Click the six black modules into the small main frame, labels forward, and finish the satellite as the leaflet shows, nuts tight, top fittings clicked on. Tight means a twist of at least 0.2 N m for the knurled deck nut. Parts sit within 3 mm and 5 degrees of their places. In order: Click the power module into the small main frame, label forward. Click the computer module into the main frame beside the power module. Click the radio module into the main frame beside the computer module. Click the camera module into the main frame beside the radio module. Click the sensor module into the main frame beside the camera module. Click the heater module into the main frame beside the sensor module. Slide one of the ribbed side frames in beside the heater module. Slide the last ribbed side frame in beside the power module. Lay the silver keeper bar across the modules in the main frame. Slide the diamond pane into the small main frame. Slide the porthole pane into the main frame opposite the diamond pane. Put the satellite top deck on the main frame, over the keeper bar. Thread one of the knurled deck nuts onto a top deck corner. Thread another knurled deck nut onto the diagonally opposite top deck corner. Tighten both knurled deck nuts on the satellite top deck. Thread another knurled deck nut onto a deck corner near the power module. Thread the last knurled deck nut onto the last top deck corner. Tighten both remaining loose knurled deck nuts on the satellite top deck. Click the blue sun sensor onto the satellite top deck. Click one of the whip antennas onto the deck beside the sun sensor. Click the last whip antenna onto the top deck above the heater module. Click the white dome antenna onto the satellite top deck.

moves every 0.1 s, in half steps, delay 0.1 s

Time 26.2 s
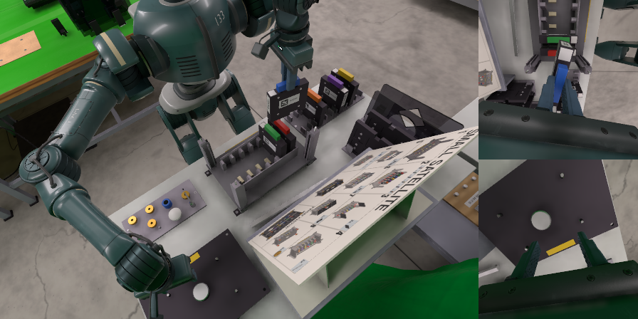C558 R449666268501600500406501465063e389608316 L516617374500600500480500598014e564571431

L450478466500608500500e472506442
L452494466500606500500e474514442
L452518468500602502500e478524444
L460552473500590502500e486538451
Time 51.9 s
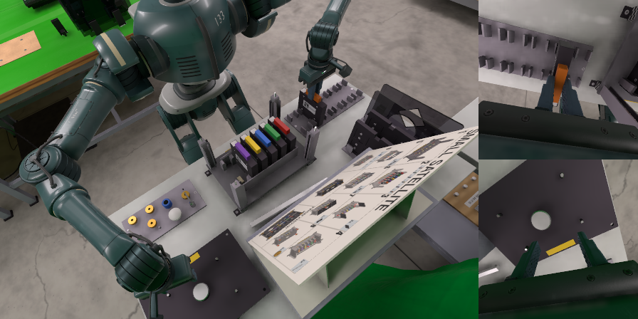C558 R449666268501600500406501465063e389608316 L545664410500600500419500442014e575594478

hold
L500494500
L500480500
L502454498
L505426492
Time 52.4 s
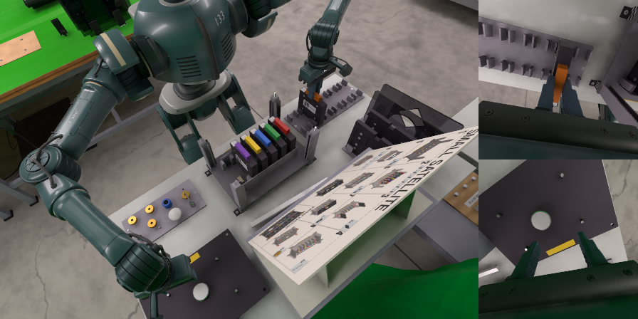C558 R449666268501600500406501465063e389608316 L545661411500600500418500442014e574593479

L514406479
L523398462
L514402445e496444452
L489416433e491432431
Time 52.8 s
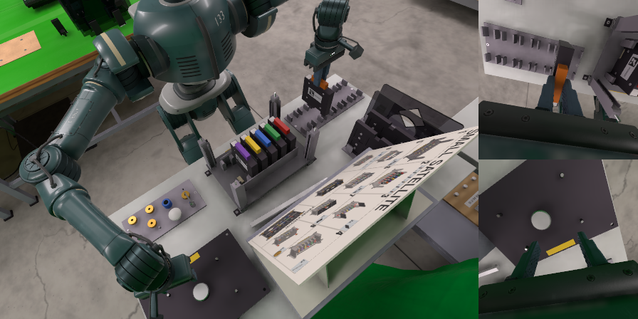C558 R449666268501600500406501465063e389608316 L549642405500600500419500442014e574585474

L455434428
L423454428
L403466429
L397470428e462444395
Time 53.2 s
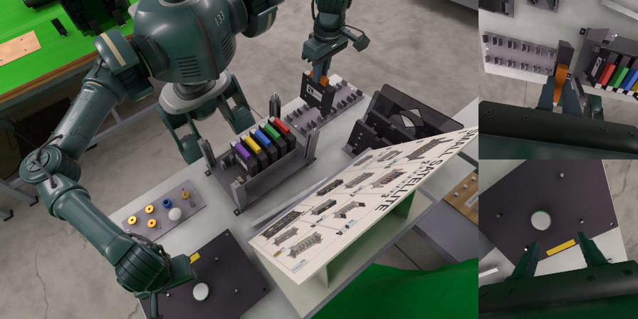C558 R449666268501600500406501465063e389608316 L540630391501600500419501442014e571575459

L395470428e450446396
L393470428e442454397
L393470428e433462401
L395472428e427468406
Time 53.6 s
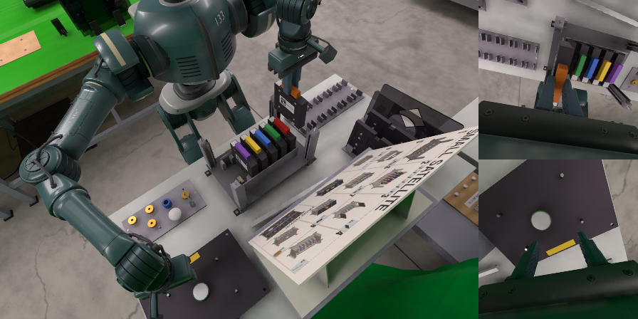C558 R449666268501600500406501465063e389608316 L516623374501600501419501442014e558562431

L395470428
L395470428
L399482428
L403502433
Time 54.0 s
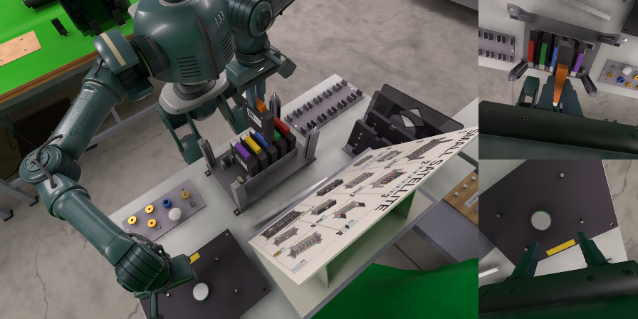C558 R449666268501600500406501465063e389608316 L496617360501600501419501442014e545558417

L422536444
L455578464
L483600483
L496596496
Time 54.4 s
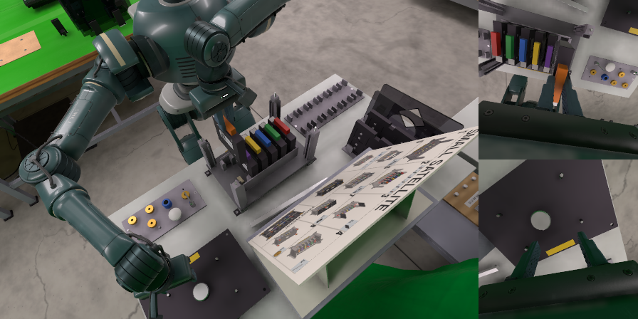C558 R449666268501600500406501465063e389608316 L479627348501600500419501442014e531564401

L500572500
L502546500
L502526500
L500514500
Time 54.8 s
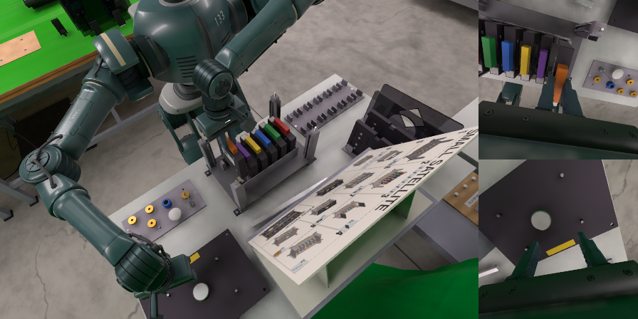C558 R449666268501600500406501465063e389608316 L479641348500600500419500442014e532568398

hold
hold
L502500500
hold
hold
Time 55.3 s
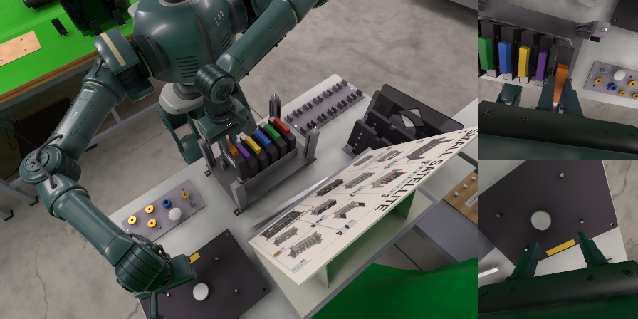C558 R449666268501600500406501465063e389608316 L479643348500600500419500442014e532568398

L500508500
L500520500e496504496
L500536500e497510492
L500544500e499516490
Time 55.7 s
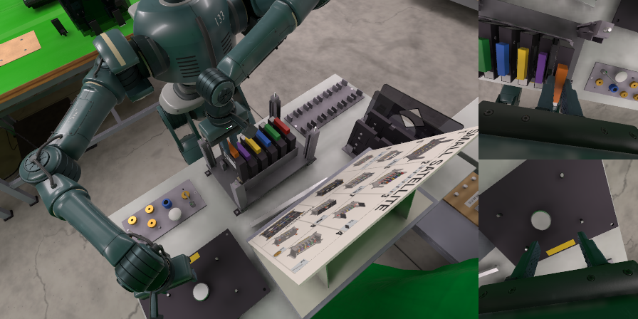C558 R449666268501600500406501465063e389608316 L479647348501600500419500442014e531570397

L500542500e499518490
L500536500e499514492
L500530500
L500530500
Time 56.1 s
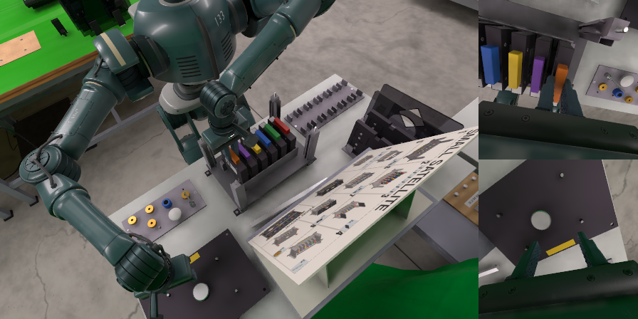C558 R449666269501600499406501465063e389608316 L479653348500600500419500442014e531572396

L500532500
L502528500
L502520500
L502514500
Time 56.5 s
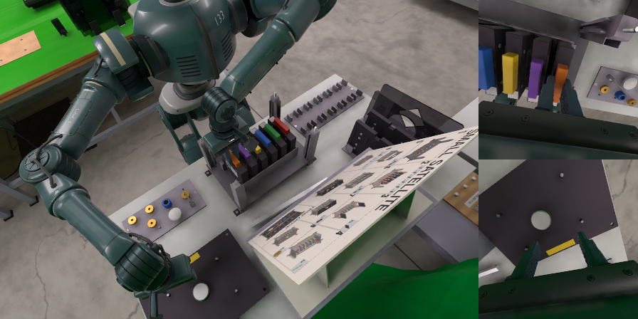C558 R449666269501600499406501465063e389608316 L479657348500600500418500442014e531574394

L502510500
L502506500
L502500500
L502494500
hold
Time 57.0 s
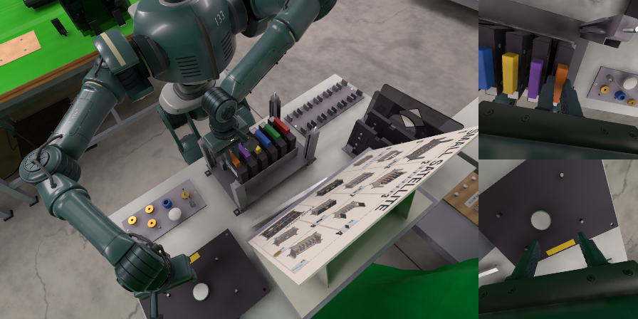C558 R449666268501600500406501465063e389608316 L479657348500600500418500442014e531574395

hold
L502494500500500500514
hold
hold
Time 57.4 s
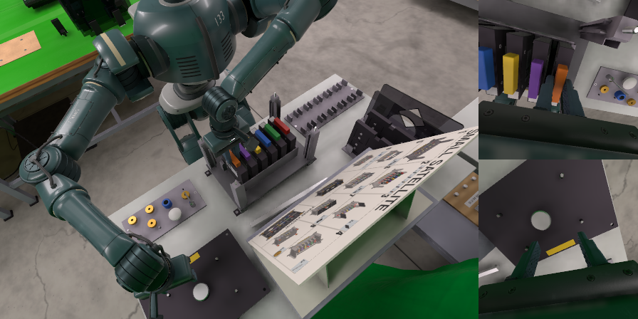C558 R449666268501600500406501465063e389608316 L480656348500600499419500442026e531573395

hold
L498500500
L500488500
L504470500
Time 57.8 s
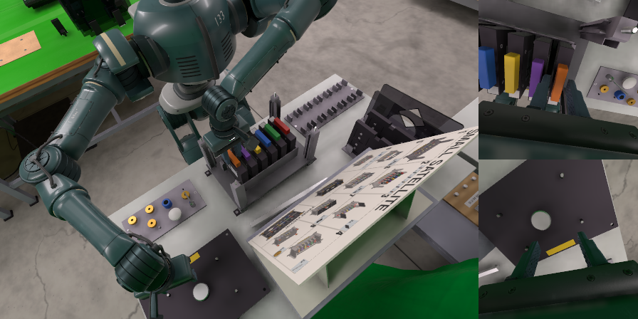C558 R449666268501600500406501465063e389608316 L479655348500600500418500442028e531573395

L516444501
L536426505
L574436508
L605458512
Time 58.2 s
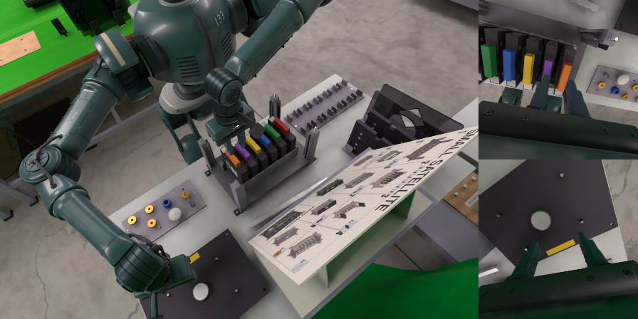C558 R449666268501600500406501465063e389608316 L488642349500600499418500442028e538568402

L625482513
L631496514
L631504512
L631506512e558514558
